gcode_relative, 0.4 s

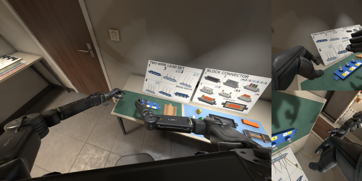R 484 -96 151, 87 -44 -21, 39 89 -25, 18, tips 13 18 105, 13 60 105, 5 37 62, -8 34 55, -18 33 50. L 547 42 132, 3 -69 -73, -73 48 -48, 8, tips 13 -24 105, 13 -54 105, 5 -37 62, -8 -34 55, -18 -33 50. Base. Camera 130 -7 696, 63 -7 -77, -11 -99 0

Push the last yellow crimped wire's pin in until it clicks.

T1 G91 G1 X-37.3 Y-41.5 Z18.5 A0.0 B0.0 C0.0 S18.0
T2 G91 G1 X-0.1 Y-0.3 Z0.1 A0.0 B0.0 C0.0 S8.6
